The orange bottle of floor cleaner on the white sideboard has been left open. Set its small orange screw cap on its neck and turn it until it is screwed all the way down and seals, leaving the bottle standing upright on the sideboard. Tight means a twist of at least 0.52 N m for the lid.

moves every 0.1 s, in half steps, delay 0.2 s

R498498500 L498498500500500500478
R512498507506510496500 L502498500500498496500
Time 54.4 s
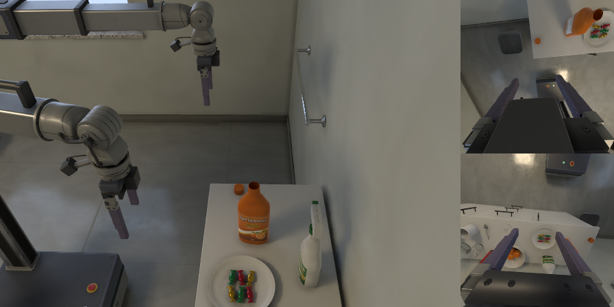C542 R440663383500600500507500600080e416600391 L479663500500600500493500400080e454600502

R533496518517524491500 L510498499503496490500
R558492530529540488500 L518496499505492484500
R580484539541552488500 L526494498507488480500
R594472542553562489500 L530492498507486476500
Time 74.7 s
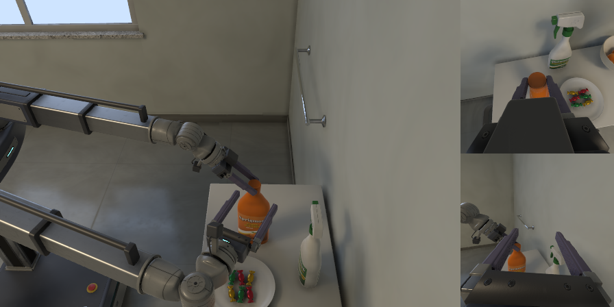C542 R509662394548500588588500452080e456662350 L513706444569569480473500404039e446662464

L498504498502560504500
L498504498502560502500
L496504498504560502500
L496504498504560502500
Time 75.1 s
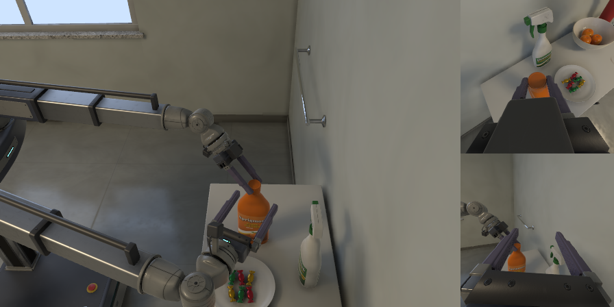C542 R509662394548500588588500452080e456662350 L512706443555569454436500423039e453662478

L496504500504560502500
L496504500504560502500
L496504500504554502500
L496504500504550502500
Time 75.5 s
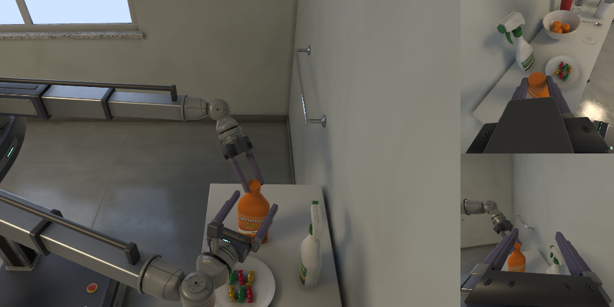C542 R509662394548500588588500452080e456662350 L512706443532569435410500456039e467662487

L496504500504540500500
L496504500504528500500
L498504502504516500500
hold
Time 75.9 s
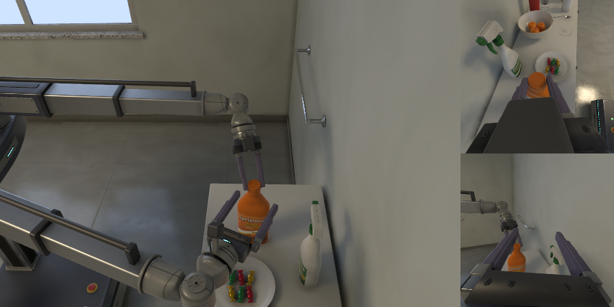C542 R509662394548500588588500452080e456662350 L511706442512569429401500483039e479662490

hold
L498504502504500500523
hold
hold
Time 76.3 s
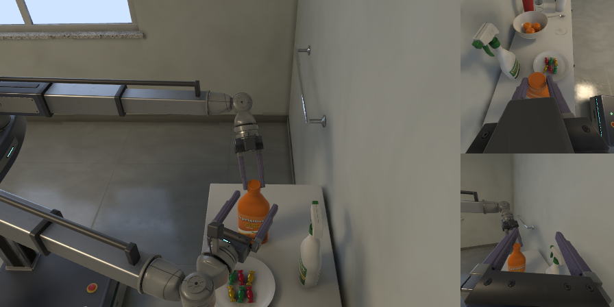C542 R509662394548500588588500452080e456662350 L511706442510569429401500486039e480662490

hold
L498498500
hold
hold
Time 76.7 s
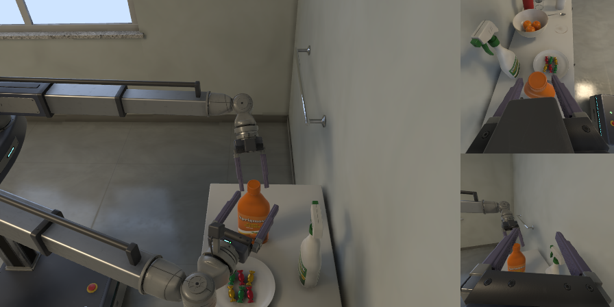C542 R509663394548500588588500452080e456662350 L511707443510570430401500486062e480662490

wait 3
L496496500
hold
L498496500
hold
hold
L498496500500484500500
L500496500500466500500
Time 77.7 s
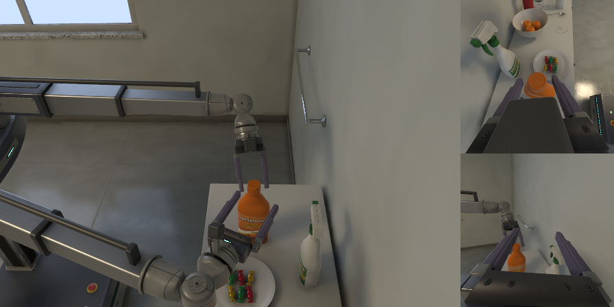C542 R509662394548500588588500452080e456662350 L511707442510571430401500486062e480662490

L498496502500448500500
L502496504500434500500
L502496504500424500500
L502496504500422500500
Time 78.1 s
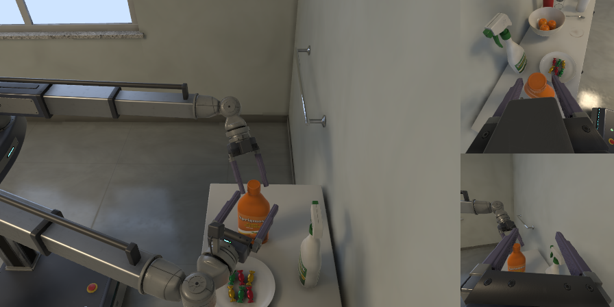C542 R509662394548500588588500452080e456662350 L512707442533571438412500453062e466662486

L502496506500420498500
L502496506500420498500
L500496504500420500500
L500496504500422500500
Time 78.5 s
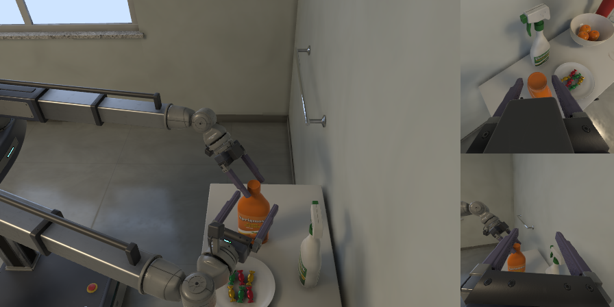C542 R509662394548500588588500452080e456662350 L512707443562571466452500412062e449662471

L500496506500420500500
L500496508500418500500
L499496510500418500500
L499496510500418500500
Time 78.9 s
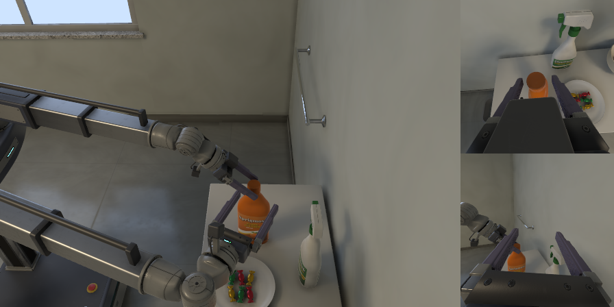C542 R509662394548500588588500452080e456662350 L513707444570571505508500400062e445662450

L498496508500424498500
L496496506500432498500
L496496506500446500500
L496496504500460500473
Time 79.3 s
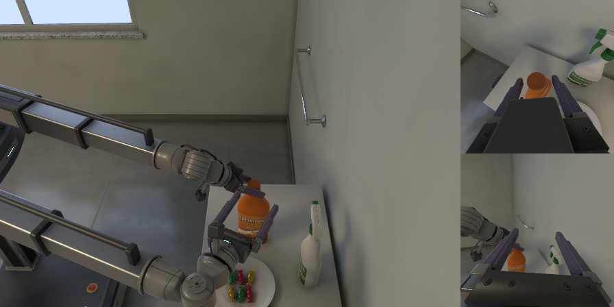C542 R509662394548500588588500452080e456662350 L512707445558570542559500419062e454662431

L496496504500478500500
hold
hold
hold
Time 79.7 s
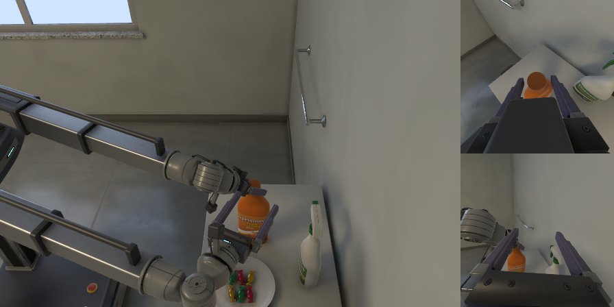C542 R509663394548500588588500452080e456662350 L512707445549570552573500431048e459662425

hold
L500498502500502500493
L500500500498510502500
L500502500496522502500
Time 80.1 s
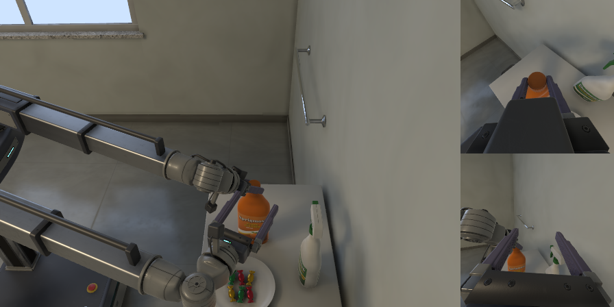C542 R509662394548500588588500452080e456662350 L512707445549570552572500431039e459662425

L500502500498538502500
L500502498498548502500
L500502498498554502500
L500502498498556502500
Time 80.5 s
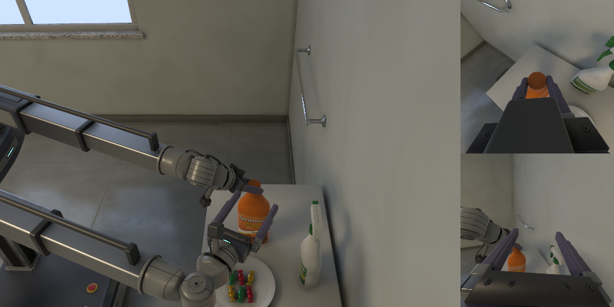C542 R509662394548500588588500452080e456662350 L512707445560571538554500416039e453662433

L500502498498560502500
L500502498500560502500
L500502496500560502500
L500502496500560502500
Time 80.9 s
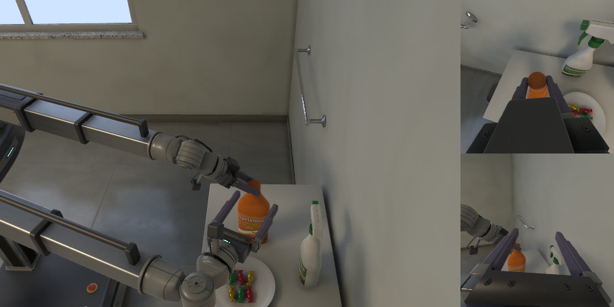C542 R509662394548500588588500452080e456662350 L513707444570571511516500401039e446662448

L500502498500558502500
L498502498500558502500
L498502496500558502500
L498502496500558502500
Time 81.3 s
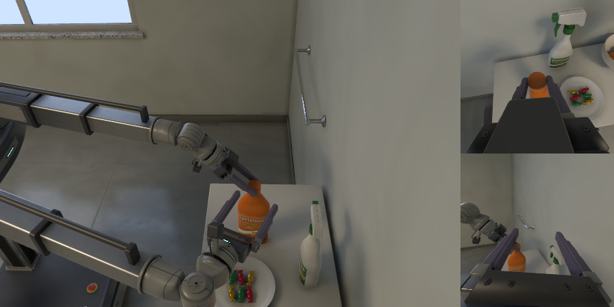C542 R509662394548500588588500452080e456662350 L512707444568571481473500404039e446662463

L498502496500560502500
L498502496502560502500
L496502498502558502500
L496502498502558502500
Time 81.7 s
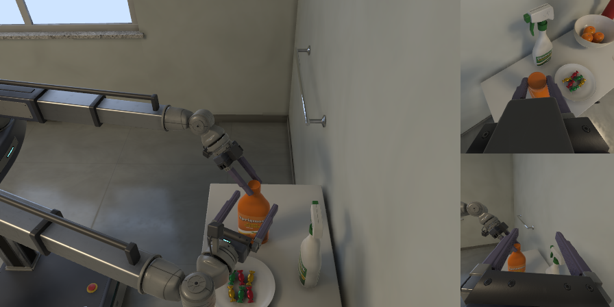C542 R509662394548500588588500452080e456662350 L512707443554571455436501423039e454662477

L496502498502560502500
L496502498502558502500
L496502498502554502500
L496502498502550502500
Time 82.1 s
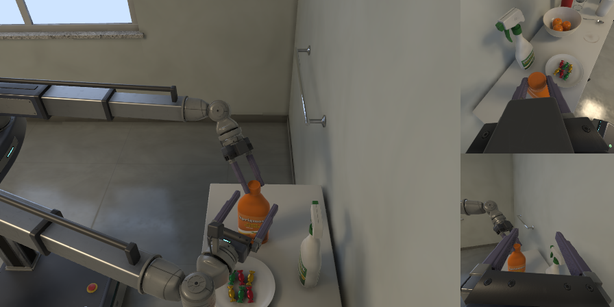C542 R509662394548500588588500452080e456662350 L512707443532571437410501456039e467662486

L496502498502540502500
L496500500502528502500
L496500500502516502500
hold
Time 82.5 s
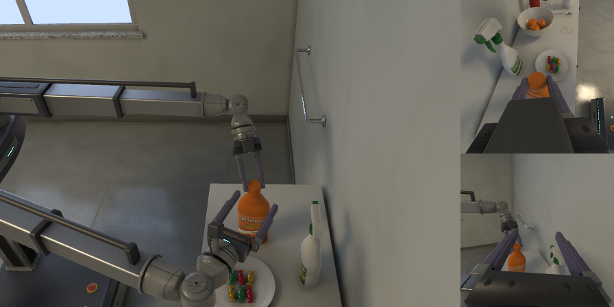C542 R509662394548500588588500452080e456662350 L511707442512571431401501483039e479662489

hold
L498500500502500502540
L498500500502500502540
L498500498502500502540
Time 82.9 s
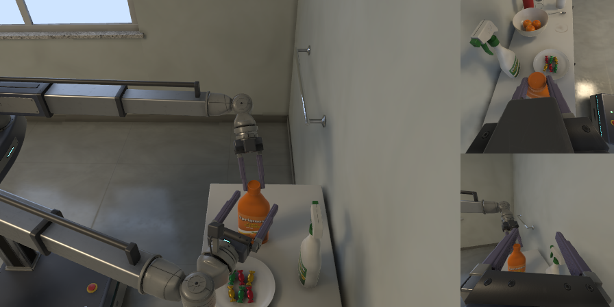C542 R509662394548500588588500452080e456662350 L511707442510571430401501486039e480662489

L498500498502500502540
L498500500502500502540
L498500500502500502540
L498500500502500502540
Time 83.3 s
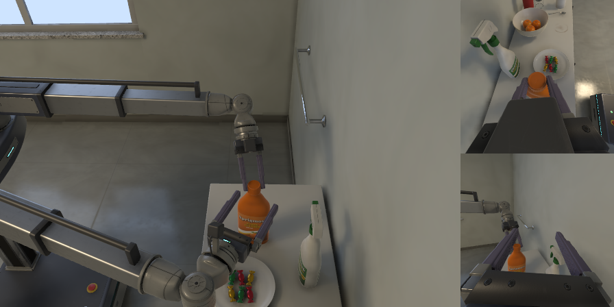C542 R509662394548500588588500452080e456662350 L511707442510571430401501486039e480662489

L498498500502500500533
hold
hold
hold
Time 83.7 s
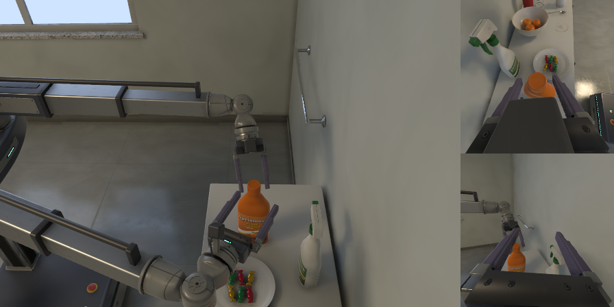C542 R509662394548500588588500452080e456662350 L511707442510572431401501486074e480662489

hold
hold
hold
R500496528500498500482 L500490500496484500500
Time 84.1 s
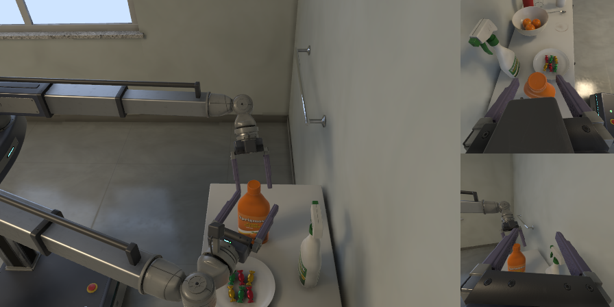C542 R509662394548500588588500452080e456662350 L511707442510572431401501486080e480662489

R503496556500494500500 L504484500492466500500
R503496586500488500500 L506478502490450497500
R504496602500486500500 L508474504488440493500
R506496607500486500500 L508472504486436491500
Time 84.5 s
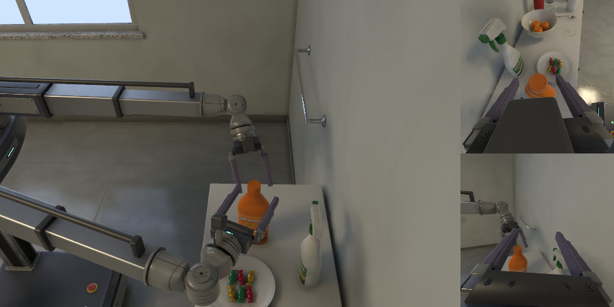C542 R510662404544500590590500456074e459662358 L513705442525568432406500465080e472662489

R504496606500486500500 L508472504488434491500
R504496608500486500500 L504472500489434489500
R504496604500486498500 L500470502491436489500
R502496598500488498500 L496470500493438488500
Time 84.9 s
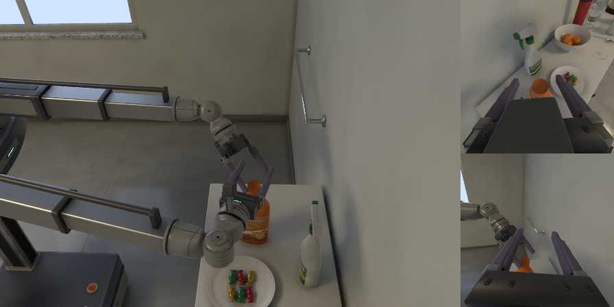C542 R512662427535500594594501465062e466662375 L514700443559560446433500426080e453662481

R503498590500488500500 L494472502493442488500
R501498578500490500500 L496474502495450490500
R502498564500492500500 L498478504497458490500
R500496540500494500500 L500484506498472494500
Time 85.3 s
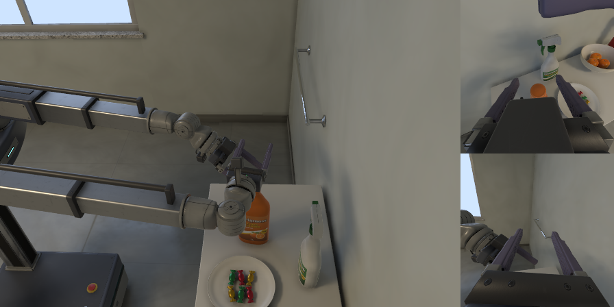C542 R513662446526500596596500474062e472662391 L514695443581552473468500405080e439662467

hold
R498496504
L498496502500500500500
hold
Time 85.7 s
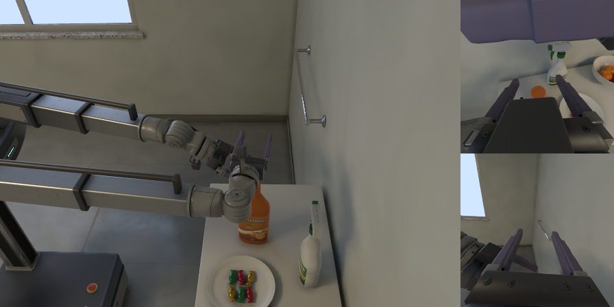C542 R513662451524499597597500476062e473662395 L514694443585550482480500402080e437662463

hold
hold
R498496498
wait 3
R498498500 L498498500
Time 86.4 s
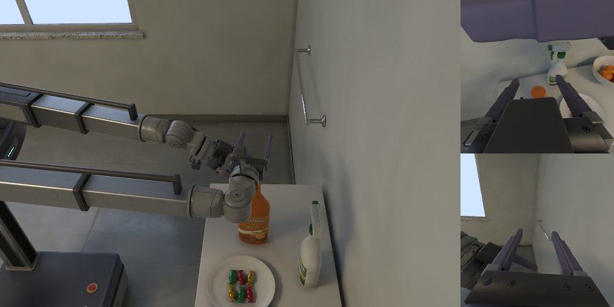C542 R513662451524499597597500476062e473662395 L514694443585550482480500402080e437662463

R498504500e498506500 L498504500e500506498
R498514500e498518500 L498514500e500518500
R498528502e498532500 L498528502e500532500
R498540502e498540500 L498540502e500540500
R498550502e498546500 L498550500e502546498
R498554500e498546500 L498554500e504546498
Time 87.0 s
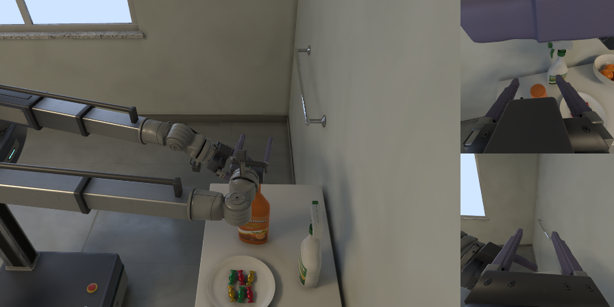C542 R513667451524500597597500476062e473668395 L514698443585550482480500402080e437668463

R496552500e498546500 L498552500e504546498
R496550502e498544500 L498550502e502544500
R498546502e498544500 L498548502e502544500
R498544502e500544500 L498546502e500544500
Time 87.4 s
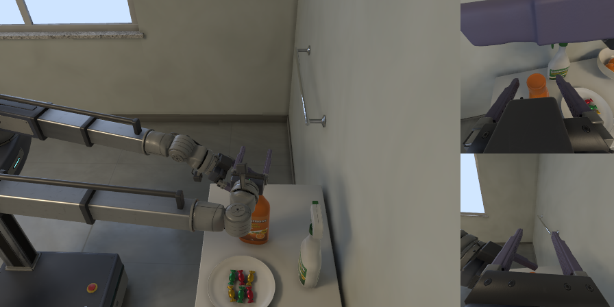C542 R513678451524501597597500476062e473678395 L514709443584551483480500402080e438678463

R498546500e500544500 L498546500e500544500
R498546500e498546500 L498546500e500546500
R498546500e500544500 L498546500e500544500
R498548502e498546500 L498550502e502546500
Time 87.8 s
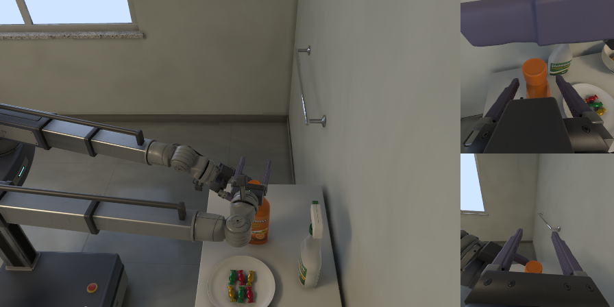C542 R513688451524501597597500476062e473688395 L514719443584551483480500402080e438688463

R498546502e498544500 L498546502e500544500
R498546502e498544500 L498546502e500544500
R498544500e498544500 L498544500e500544500
R498538500e498544500 L498538500e498544500
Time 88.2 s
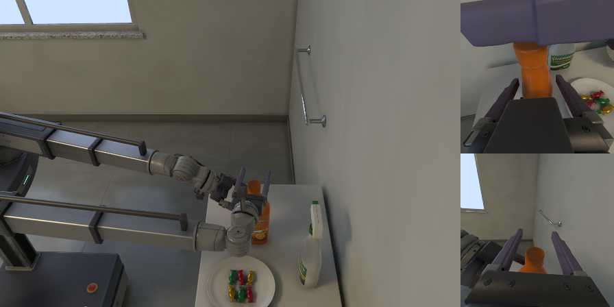C542 R513698451524501597597500476062e473698395 L514729443584551483480500402080e437698463

R498528500e498538500 L498528500e496538500
R498512502e498520500 L498514502e498520500
R498500502
hold
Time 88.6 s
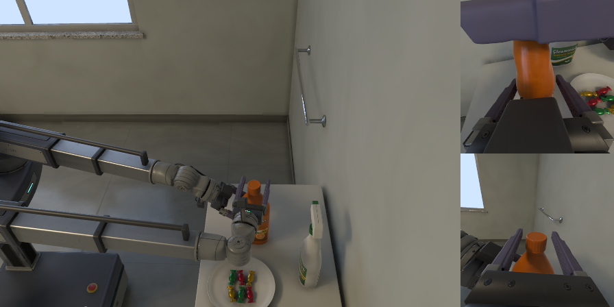C542 R513706451524500597597500476062e473706395 L514737443585550482480500402080e437706463

hold
hold
R498498500500500500486 L498496500500500500490
R498496502
R496496502
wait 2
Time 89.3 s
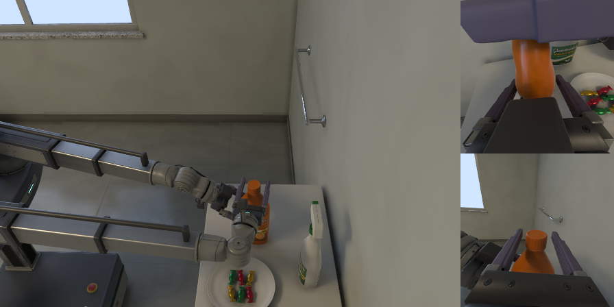C542 R513706451524500597597500476062e473706395 L514737443585550482480500402080e437706463

hold
R498498502500500500485 L498496502500500500460
L498496502500500500460
L498498500500500500460
